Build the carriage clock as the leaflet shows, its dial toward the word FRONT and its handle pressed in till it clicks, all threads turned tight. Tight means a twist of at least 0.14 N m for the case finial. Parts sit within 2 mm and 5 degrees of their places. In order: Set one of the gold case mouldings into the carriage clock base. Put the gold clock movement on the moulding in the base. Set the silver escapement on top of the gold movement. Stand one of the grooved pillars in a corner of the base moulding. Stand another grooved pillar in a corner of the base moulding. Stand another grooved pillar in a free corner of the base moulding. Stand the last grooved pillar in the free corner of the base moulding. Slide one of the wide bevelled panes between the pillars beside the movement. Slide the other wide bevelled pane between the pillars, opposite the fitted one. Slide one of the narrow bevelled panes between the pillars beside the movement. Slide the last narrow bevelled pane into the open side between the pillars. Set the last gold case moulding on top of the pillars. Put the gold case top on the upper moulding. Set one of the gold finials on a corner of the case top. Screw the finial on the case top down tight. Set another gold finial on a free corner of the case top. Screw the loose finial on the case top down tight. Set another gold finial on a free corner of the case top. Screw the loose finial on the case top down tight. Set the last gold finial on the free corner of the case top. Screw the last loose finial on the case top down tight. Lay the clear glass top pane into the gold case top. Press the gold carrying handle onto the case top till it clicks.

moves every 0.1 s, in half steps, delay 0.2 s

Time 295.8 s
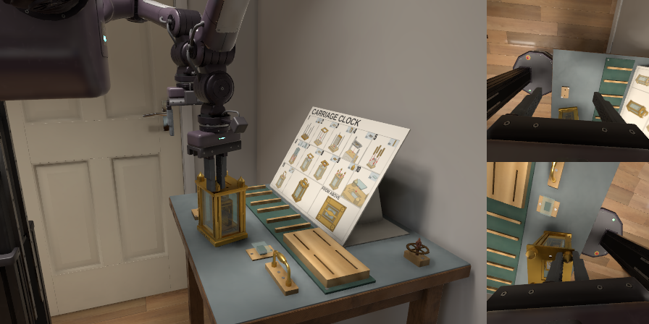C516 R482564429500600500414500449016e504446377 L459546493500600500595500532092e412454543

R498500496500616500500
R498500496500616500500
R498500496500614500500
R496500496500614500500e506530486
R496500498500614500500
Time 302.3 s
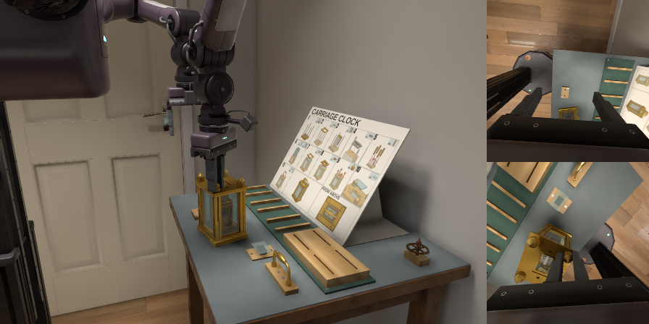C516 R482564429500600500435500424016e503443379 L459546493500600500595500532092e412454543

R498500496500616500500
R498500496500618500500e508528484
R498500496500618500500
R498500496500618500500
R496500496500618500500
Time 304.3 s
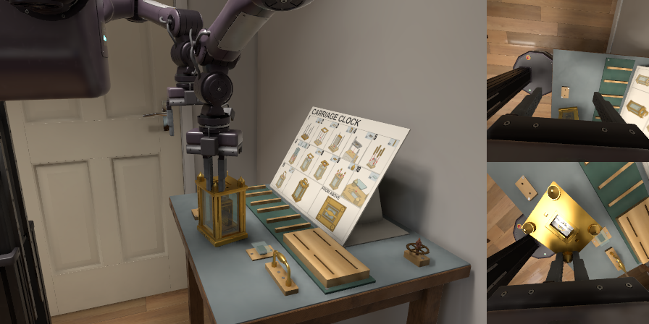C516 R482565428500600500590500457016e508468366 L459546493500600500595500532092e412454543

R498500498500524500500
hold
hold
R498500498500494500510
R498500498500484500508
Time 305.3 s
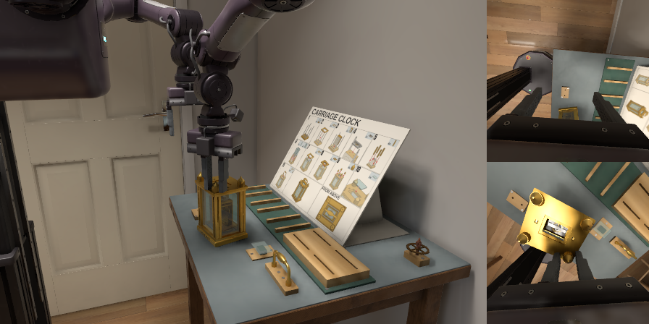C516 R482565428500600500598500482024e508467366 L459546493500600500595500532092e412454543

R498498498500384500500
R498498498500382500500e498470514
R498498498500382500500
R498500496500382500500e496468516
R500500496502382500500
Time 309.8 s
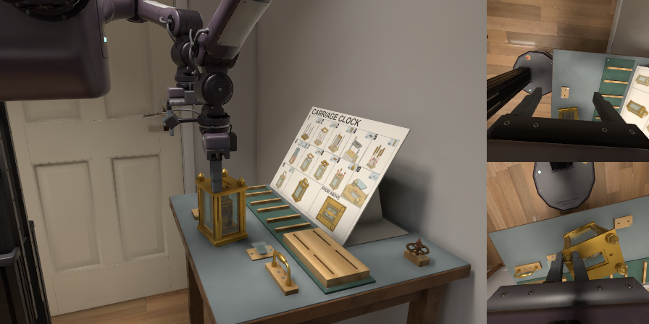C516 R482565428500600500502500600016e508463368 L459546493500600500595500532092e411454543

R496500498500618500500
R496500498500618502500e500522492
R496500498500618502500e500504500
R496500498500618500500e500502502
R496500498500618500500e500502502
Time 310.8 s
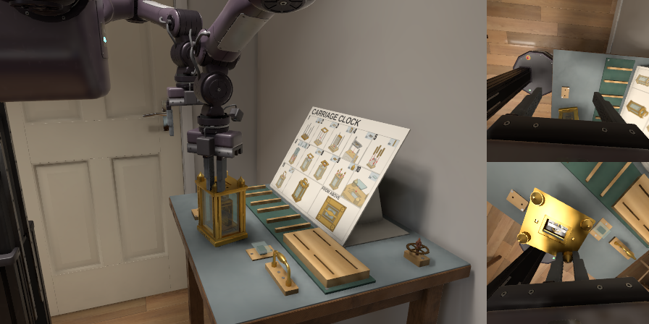C516 R482565428500600500579500439016e508470366 L459546493500600500595500532092e411454543

hold
hold
R498500498500494500510
R498500498500484500508
R498500498500462500500e500490506
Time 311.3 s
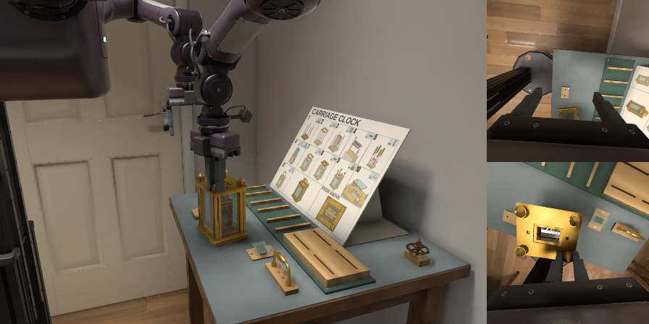C516 R482565428500600500574500433017e508470365 L459546493500600500595500532092e412454543

R498498498500438500500
R498498498500412500500e502476508
R498498498500394500500
R500498498500384500500
R498500498500382500500e500472508
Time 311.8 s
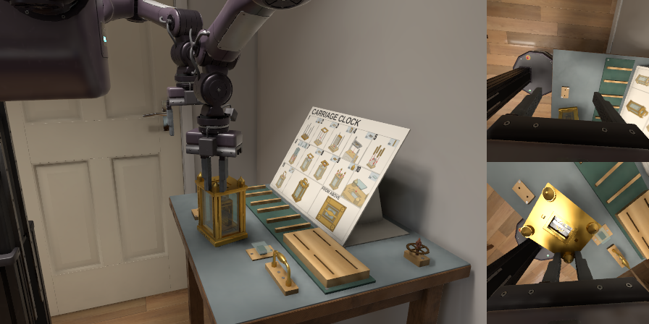C516 R482565429500600500600500502024e508466367 L459546493500600500595500532092e412454543

R498500498500382500500
R498498496500384500500
R498498496500382500500e498470510
R498498498502382500500
R500498498500382500500e494468518
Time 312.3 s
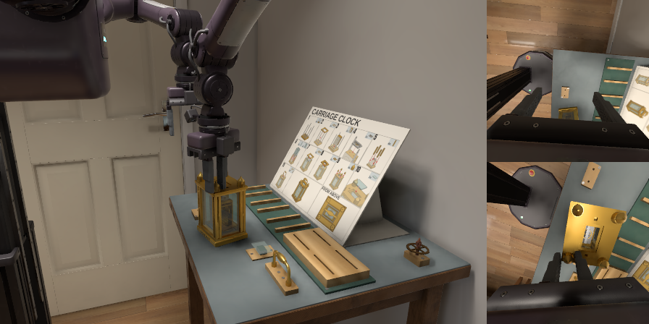C516 R482565428500600500552500586024e508458370 L459546493500600500595500532092e412454543

R500500498500382500500
R498498498500382500500e492468520
R498498496500382500500
R498500496502384500500
R498500498502384500500e488468520
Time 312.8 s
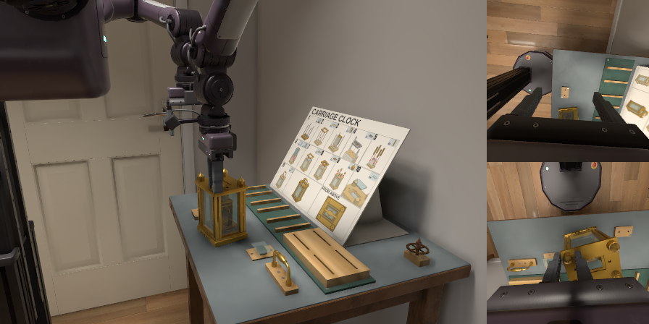C516 R482565428500600499445501584024e506450375 L459546493500600500595500532092e412453543

R500498498500382500500
R500498498500382500500
R498498498500382500500
R498498496500382500500e492484512
R498500496502382500500e496492506
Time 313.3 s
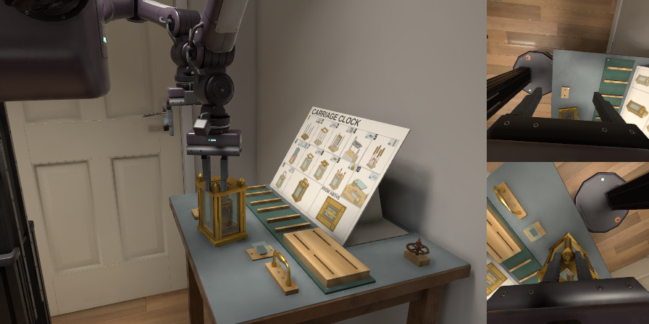C516 R482565429500600499403500477024e502441381 L459546493500600500595500532092e412454543

R498500498502382500500e500500500
R500498498500382500500e502504498
R500498498500384500500e500502500
R498500498500384500500
R498500496500390500500
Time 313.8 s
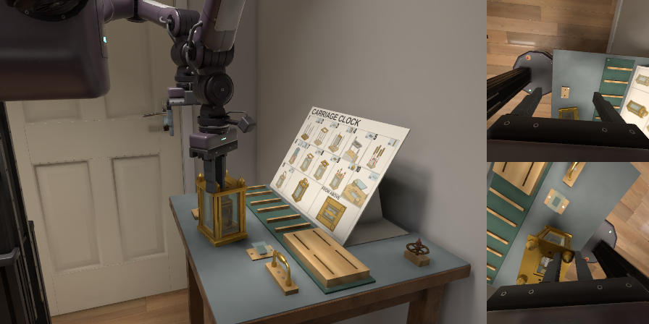C516 R482565429500600500467500406024e501440381 L459546493500600500595500532092e412454543

R498498498500432500500
R498498498500476500500
hold
hold
R500500496500506500476
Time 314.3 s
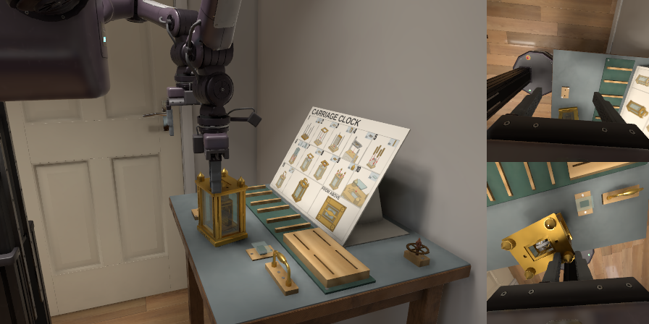C516 R482565429500600500520500402024e499437384 L459546493500600500595500532092e412454543

R498500498500516500500
R498498498500538500500
R498498498500560500500
R498500498500584500500
R498500498500602500500
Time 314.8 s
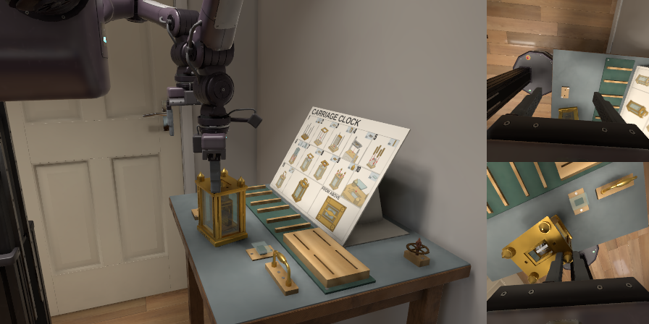C516 R482565428500600500492500400016e501439383 L459546493500600500595500532092e412454543

R498500498500608500500
R498500498500608500500
R498500496500608500500e510526484
R498500496500610500500
R498500496500610500500
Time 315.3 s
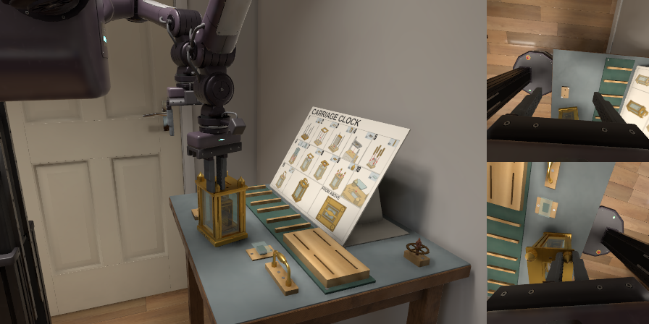C516 R482565429500600500412500453016e505447377 L459546493500600500595500532092e412454543

R498500496500610500500
R498500496500608500500
R498500496500610500500e506526486
R496498496500610500500
R496498496500610500500
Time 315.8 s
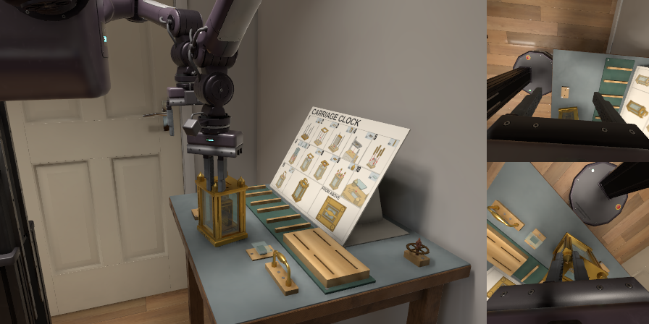C516 R482565429500600500415500552016e507455372 L459546493500600500595500532092e412453543

R496498496500608500500
R496498498500610500500e502528492
R496498498500610500500
R496498498500608500500
R496498498500610502500e502522492
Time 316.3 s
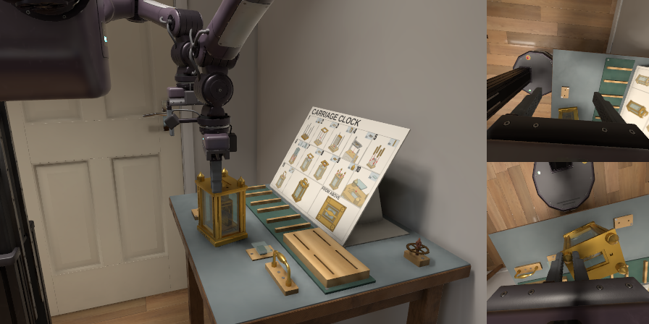C516 R482565428500600500502500600016e508463368 L459546493500600500595500532092e411454543

R496498498500610502500
R496498498500610500500
R498500496500610500500e500506498
R500500496500610500500e500496502
R498500496500604500500
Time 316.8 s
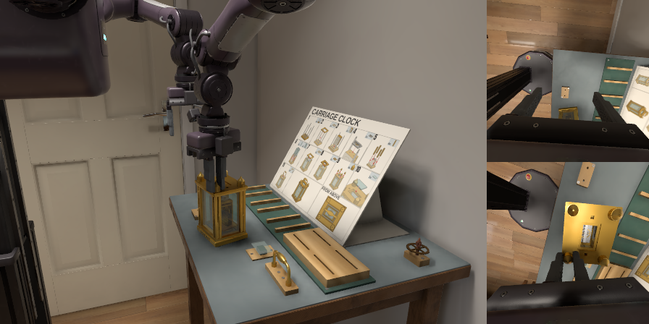C516 R482565429500600500587500550016e508468366 L459547493500600500595500532092e412453543

R498500496500566500500
R498500496500524502500
hold
hold
R498500498500544500500e500484510
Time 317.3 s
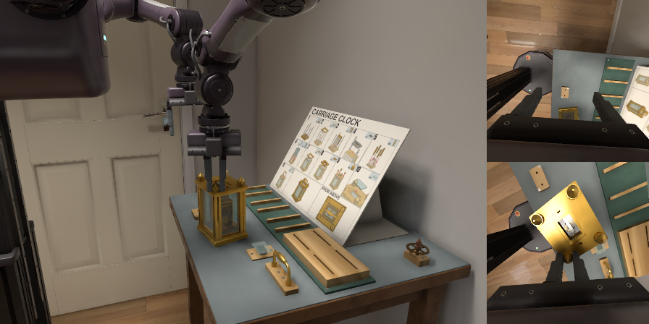C516 R482565428500600500600500503016e508470365 L459546493500600500595500532092e412453543

R498500498500590500500e500488508
R498498498500606500500
R498498496500598500500
R498498498500562500500e500508498
R498500498500524500500
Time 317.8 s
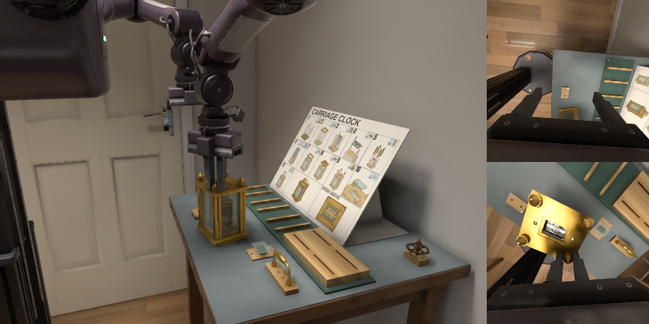C516 R482565428500600500578500438017e508470365 L459547493500600500595500532092e412453543

hold
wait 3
R498500498500500500530
hold
hold
hold
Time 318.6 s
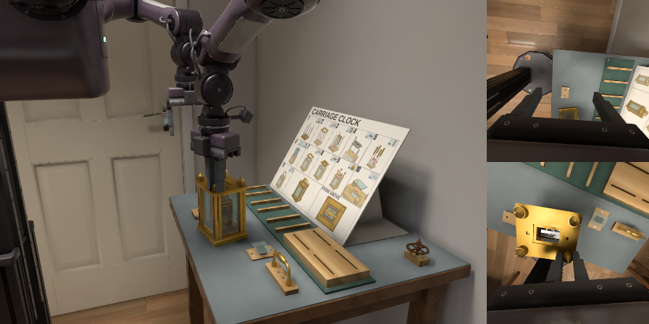C516 R482565428500600500571500430016e508470365 L459546493500600500595500532092e412454543

hold
hold
hold
hold
R498490498
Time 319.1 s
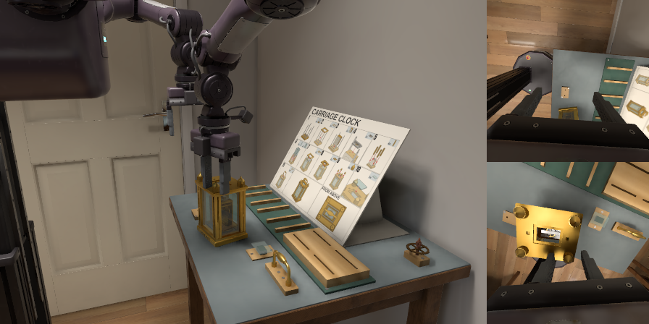C516 R482565428500600500571500430046e508470366 L459546493500600500595500532092e412454543

R498476498e502480496
R506462494502492500500e500454496 Le502500500
R518450492502480500500e498444486
R538460487500464500500e499458472
R565490480500448500500e497478468
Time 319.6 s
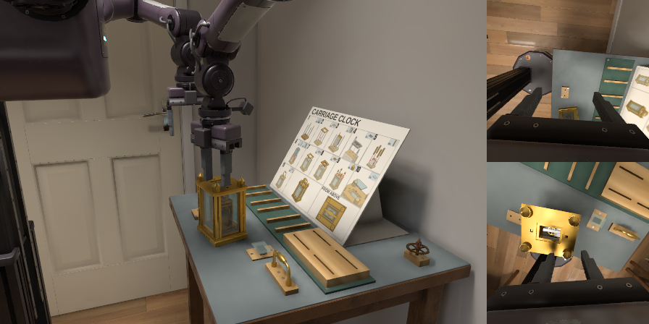C516 R485556428500600500578500438046e508462364 L459546493500600500595500532092e411454543

R575524476500438500500e499494470
R571550476500430500500e501514478
R557570479500426500500e502528492
R540580485500428498500
R528580491500436498500
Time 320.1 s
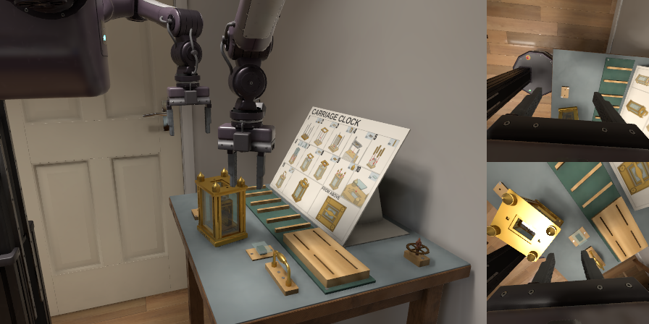C516 R503568422499600500600501495046e508462358 L459546493500600500595500532092e412453543

R516576494500448498500
R508564496502462498500
R502550496502476500500
R498536496500488500500
R498522498
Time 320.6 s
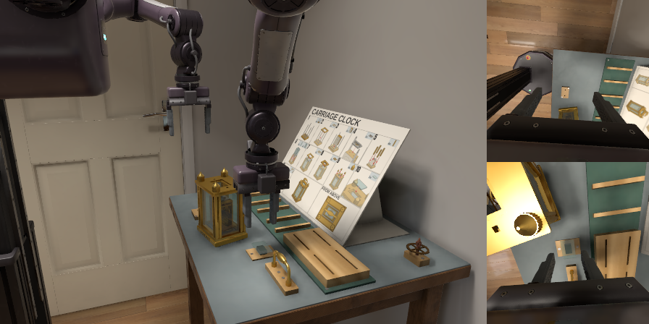C516 R506586421499600500595501533046e508471362 L459546493500600500595500532092e412453543

R498512498
R498504498
hold
hold
R498508498
R500518496
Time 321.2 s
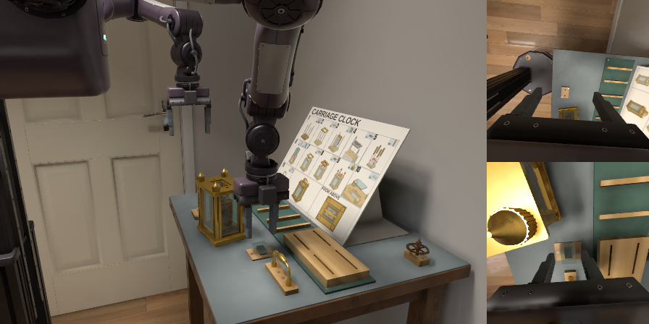C516 R506588421500600500594500533046e508473363 L459546493500600500595500532092e412453543

R500526496e496534496
R500526498e496534496
R498522496e498520504
R500512498
hold
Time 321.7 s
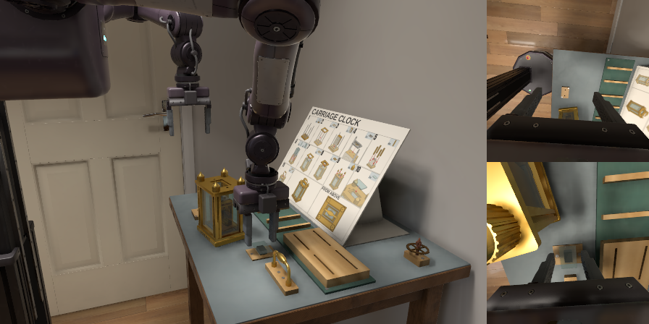C516 R506594421500600500594500533046e507479363 L459546493500600500595500532092e411454543

hold
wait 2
R498498498500500500460
R498500498500500500460
R498500498500500500460
R498498498500500500460
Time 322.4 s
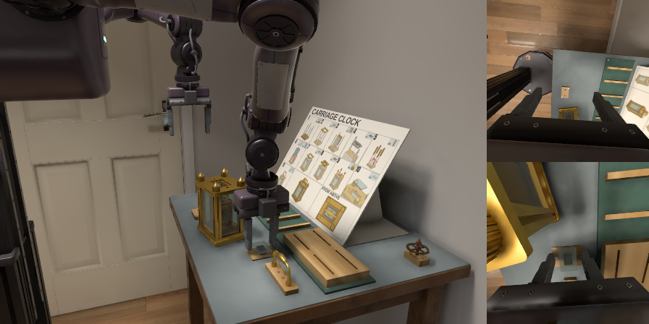C516 R506596421500600500594500533034e507479363 L459546493500600500595500532092e411454543

hold
hold
hold
R498486498
R498468498
R498442500502498500500
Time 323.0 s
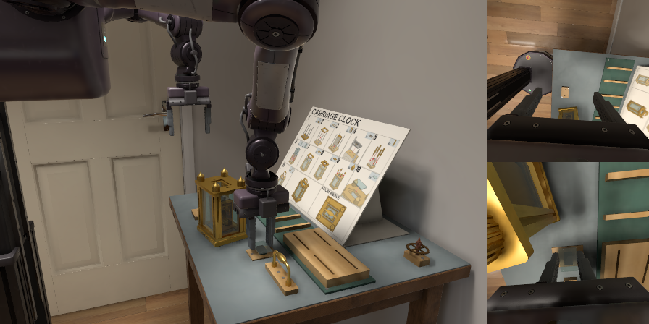C516 R506594421500600500594500533031e507478363 L459546493500600500595500532092e411454543

R494420502502494500500
R488406508502492502500e504444488
R480402512502490504500
R474402519502488504500
R465408529502488502500
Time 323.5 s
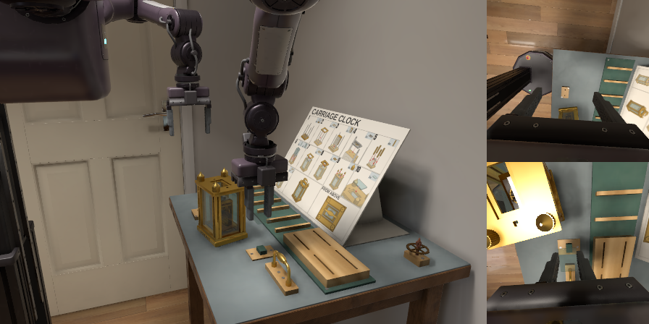C516 R504573423499600502592500539031e508466358 L459547493500600500595500532092e411455543

R453420539502488502500
R443432547502488504500
R437452554502490504500e501478550
R433476556502490504500e498490564
R443508547502492502500e499512558
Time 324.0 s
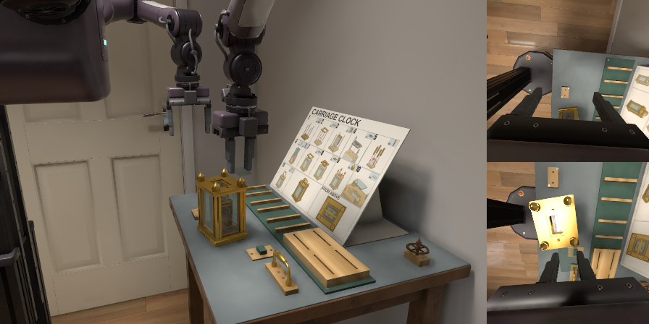C516 R489552437496600504587502549031e508457365 L459546493500600500595500532092e411454543

R459534533502494502500e499526544
R480540516e499526526
R492538502e500522514
R498528496502500500500
R500518496
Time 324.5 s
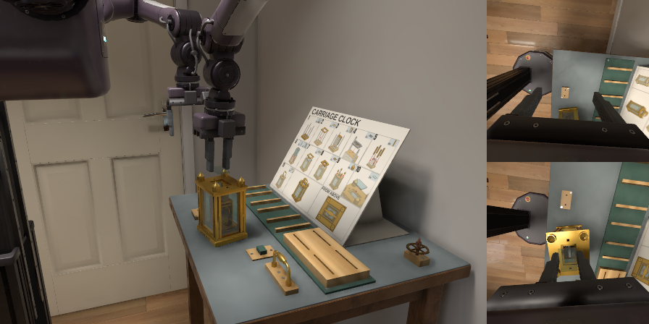C516 R482560443494600504585503553031e507461376 L459547493500600500595500532092e412454543

hold
hold
hold
hold
R498504496
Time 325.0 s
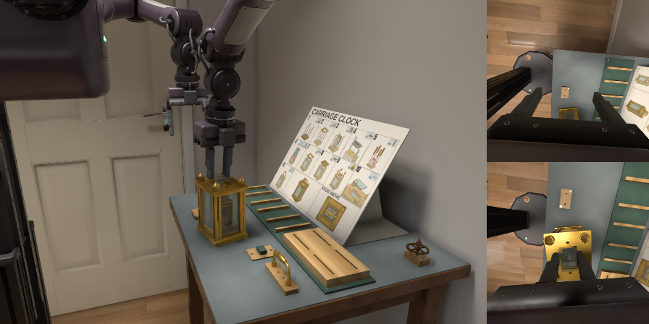C516 R482562443494600505585503553031e507463376 L459546493500600500595500532092e412454543

R500508496
R500510498
R498508498
R498506498
hold
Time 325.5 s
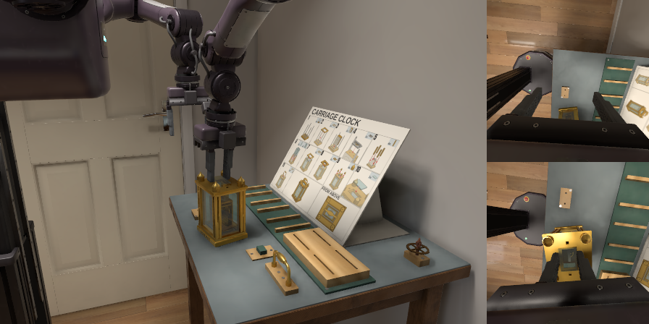C516 R482565443494600504585503553031e507464376 L459546493500600500595500532092e412454543

R500502496
R502500496
R502500496
R502502496
R502502496498500496500
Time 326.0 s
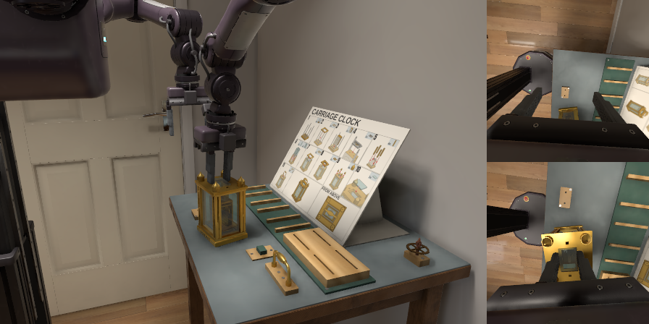C516 R483565443494600504585503553031e507464376 L459546493500600500595500532092e412454543

R500502496496500494500
R498502498496500494500
R498502498496500496500
hold
hold
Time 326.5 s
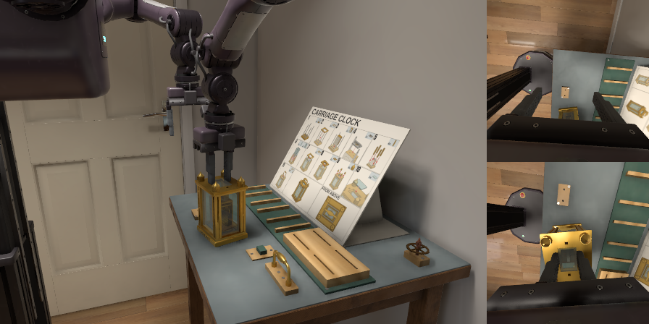C516 R483565443498600501585501553031e507464379 L459546493500600500595500532092e412454543

R498500498500500500540
R498500498500500500540
R498500498500500500540
R498500498500500500540
R500500500500500500540
R500500500502500500531
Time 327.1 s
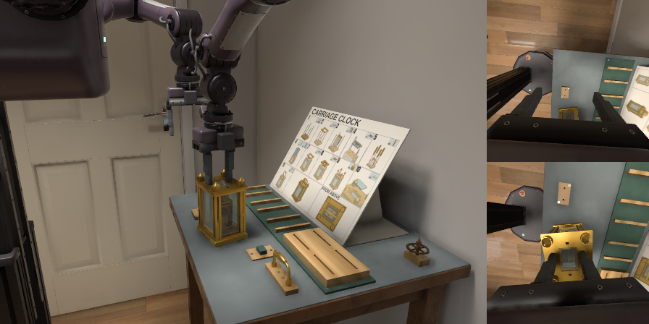C516 R482565443499600501585501553056e507464380 L459546493500600500595500532092e412454543

R500502498502500500500
R498500496
hold
hold
R500498498
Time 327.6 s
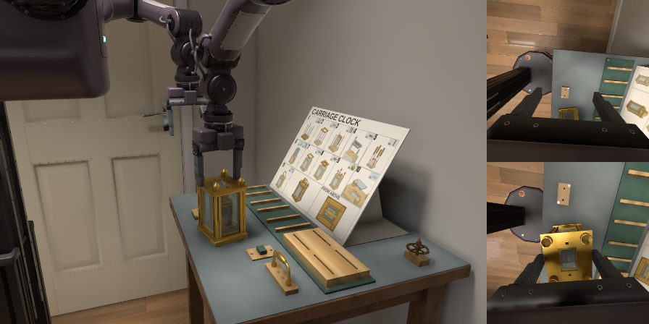C516 R483565443499600501585500553087e507464379 L459546493500600500595500532092e412454543

R500486498
R500470494500498500500
R508456480500488500500
R521454461500474500500
R540468435500456500500
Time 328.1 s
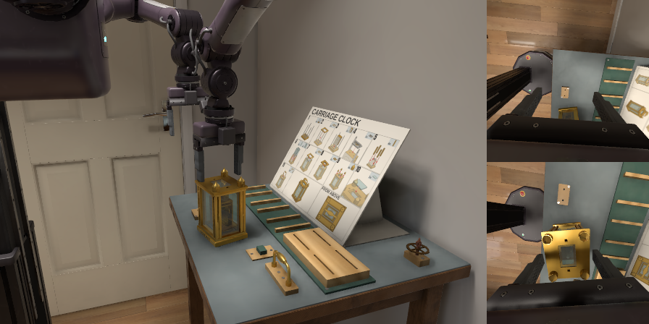C516 R484560441499600501583500556087e507461377 L459547493500600500595500532092e412454543

R556486415500444500500e500464418
R562502408500434500500
R560512407500428498500
R558524409500426498500
R558530413500426498500
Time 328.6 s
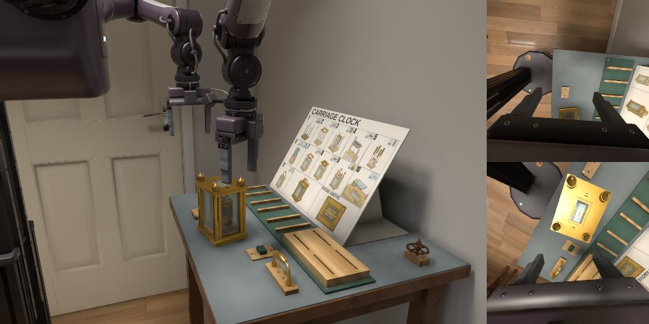C516 R500558417499600501536500593087e506453355 L459546493500600500595500532092e412453543

R556540417500428498500
R550550423500434498500e489536446
R540558439500446498500e491560450
R527560455500458498500e495558470
R515554474500472498500e498544488
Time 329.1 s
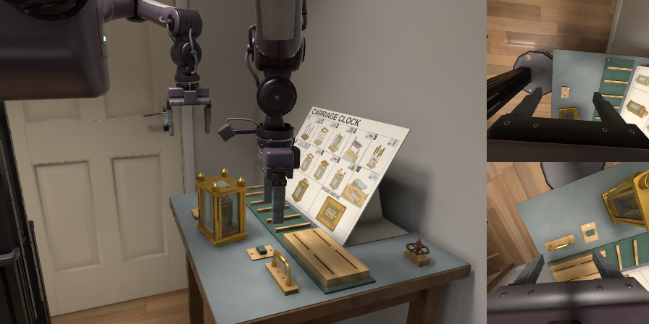C516 R513569399499600500481500598087e503459338 L459546493500600500595500532092e411454543

R506546492500484498500e502536500
R500534498500492500500e502532504 Le504502500
R498518500e500524502
R498508500
hold
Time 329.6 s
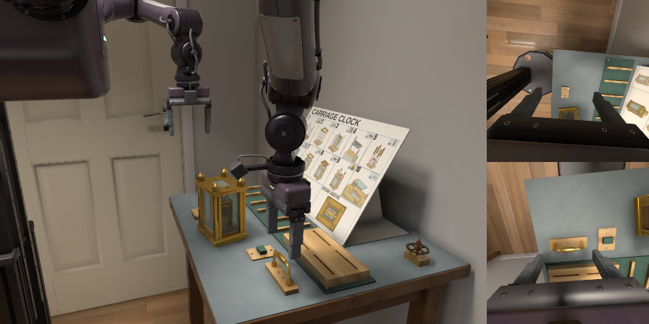C516 R515581396500600500466500594087e503469336 L459546493500600500595500532092e411454544

hold
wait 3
R496498500
hold
R498498500
hold
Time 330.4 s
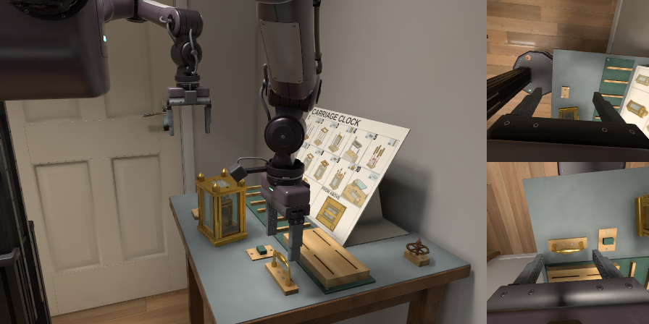C516 R515581396500600500467500594087e503469336 L459546493500600500595500532092e412454543

hold
R498510500
R498524498
R498538498
R498544500
R498542500500500498500
R498534498
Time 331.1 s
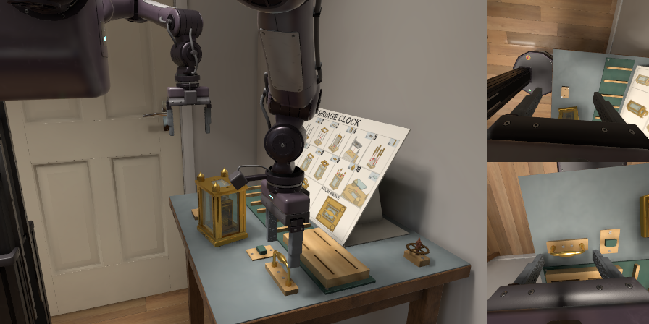C516 R515587396499600500467500594087e503473338 L459546493500600500595500532092e412454543

R496522498
R498512498
R498506500
hold
hold
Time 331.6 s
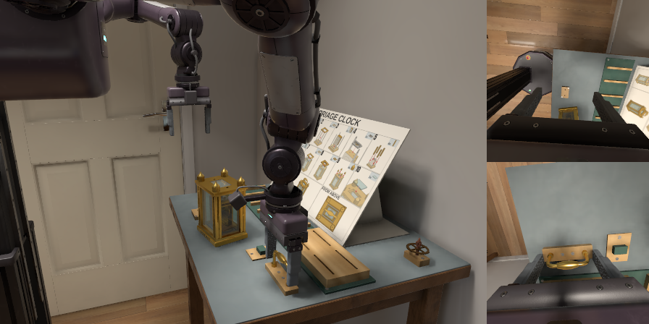C516 R515594396500600500467500594087e504477340 L459546493500600500595500532092e411454544

hold
R500498498500500500460
R498498498500500500460
R498498498500500500460
R498498500500500500460
R498498500500500500460
R498498500500500500490
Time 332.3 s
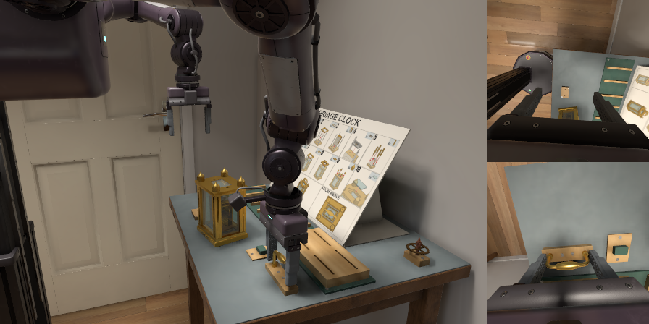C516 R515594396500600500467500594071e504477340 L459546493500600500595500532092e412454543

R498492500500500500490
R498478500500500500490
R494454506
R488430514500496500500e502462494
R477416527500494500500e506454506
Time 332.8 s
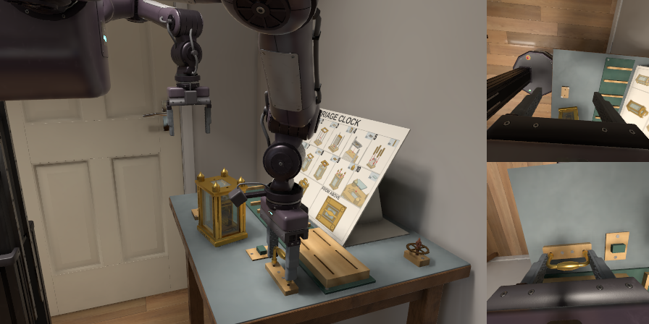C516 R515589397500600500467500594070e503474339 L459546493500600500595500532092e411454543

R465416543500492500500e508464518
R459422557500490500500e511472532
R454430563500490500500e513472544
R450436567500490500500
R448440569500490500500
